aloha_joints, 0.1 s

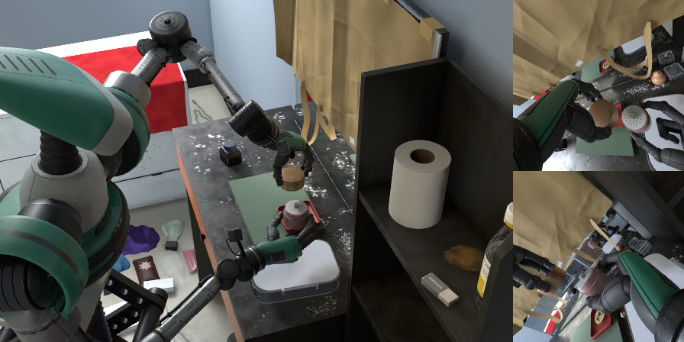R joints 20 0 -56 89 -57 -14 157, 450 249 137, 17 99 1, 99 -17 0, 53, tips 15 13 124, 24 80 125, 6 80 125, -10 43 56, -22 42 51. L joints -31 110 39 133 64 -85 101, 439 307 220, 0 1 -100, -74 -67 -1, 52, tips 15 -10 124, 24 -77 125, 6 -77 125, -10 -43 56, -22 -42 51. Torso joints 238. Camera 560 -886 1181, -13 77 -62, 99 14 -4
[-0.534, 1.917, 0.679, 2.313, 1.111, -1.488, 1.769, 0.54, 0.015, -0.010, 0.124, 0.024, -0.077, 0.125, 0.006, -0.077, 0.125, -0.010, -0.043, 0.056, -0.022, -0.042, 0.051, 0.355, 0.002, -0.978, 1.554, -0.994, -0.248, 2.743, 0.55, 0.015, 0.013, 0.124, 0.024, 0.080, 0.125, 0.006, 0.080, 0.125, -0.010, 0.043, 0.056, -0.022, 0.042, 0.051, 0.238]

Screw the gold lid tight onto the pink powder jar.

[-0.604, 2.129, 0.752, 2.223, 1.274, -1.579, 2.061, 0.39, 0.017, -0.041, 0.119, 0.023, -0.063, 0.123, 0.005, -0.061, 0.121, -0.010, -0.043, 0.056, -0.021, -0.042, 0.051, 0.356, 0.002, -0.978, 1.555, -0.993, -0.248, 2.743, 0.39, 0.020, 0.054, 0.112, 0.021, 0.059, 0.121, 0.006, 0.063, 0.120, -0.010, 0.043, 0.056, -0.021, 0.042, 0.051, 0.238]
